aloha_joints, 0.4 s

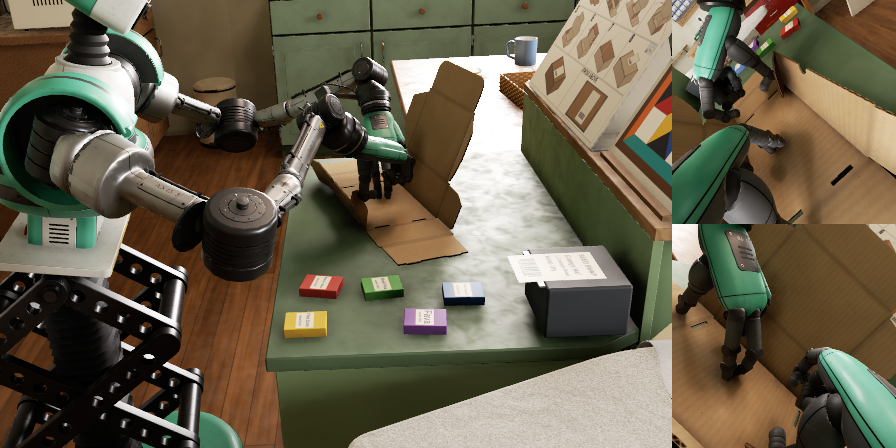R joints 79 38 -70 112 40 -70 51, 558 -20 44, 16 7 -98, 91 36 18, 30, tips 16 16 107, 16 78 108, 6 44 74, -10 40 66, -22 39 60. L joints 61 27 -31 83 78 -93 -55, 559 111 15, 3 -2 -100, -1 100 -2, 96, tips 15 12 123, 24 -106 124, 6 -107 125, -10 -40 66, -21 -39 60. Torso joints 182. Base. Camera 336 -1266 567, 9 90 -42, 99 -12 -5
[1.060, 0.466, -0.544, 1.451, 1.364, -1.629, -0.964, 1.00, 0.015, 0.012, 0.123, 0.024, -0.106, 0.124, 0.006, -0.107, 0.125, -0.010, -0.040, 0.066, -0.021, -0.039, 0.060, 1.373, 0.661, -1.215, 1.960, 0.701, -1.219, 0.886, 0.31, 0.016, 0.016, 0.107, 0.016, 0.078, 0.108, 0.006, 0.044, 0.074, -0.010, 0.040, 0.066, -0.022, 0.039, 0.060, 0.182, 0.000, 0.000, 0.000]

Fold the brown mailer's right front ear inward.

[1.068, 0.457, -0.583, 1.429, 1.328, -1.642, -0.963, 1.00, 0.017, 0.011, 0.123, 0.024, -0.106, 0.124, 0.007, -0.102, 0.127, -0.010, -0.040, 0.067, -0.021, -0.039, 0.059, 1.372, 0.658, -1.216, 1.963, 0.698, -1.225, 0.891, 0.32, 0.017, 0.015, 0.107, 0.016, 0.078, 0.108, 0.006, 0.043, 0.073, -0.010, 0.041, 0.066, -0.021, 0.039, 0.060, 0.181, 0.000, 0.000, 0.000]
